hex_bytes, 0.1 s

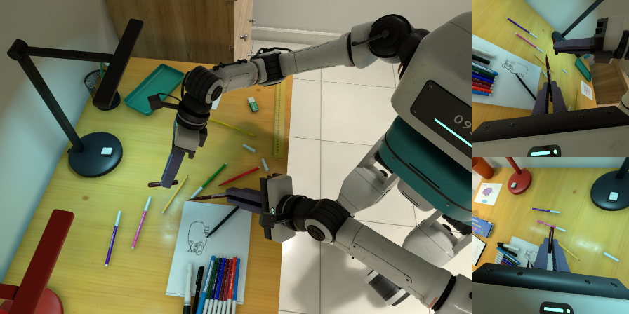R -163 755 426, -38 84 -38, -10 37 92, 11. L -6 754 384, -64 58 49, -9 -70 71, 9. Camera 873, 0 84 54, 100 0 0

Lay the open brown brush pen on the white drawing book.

8369227DC79B80D808FF88077C781789E7FE86DFFF
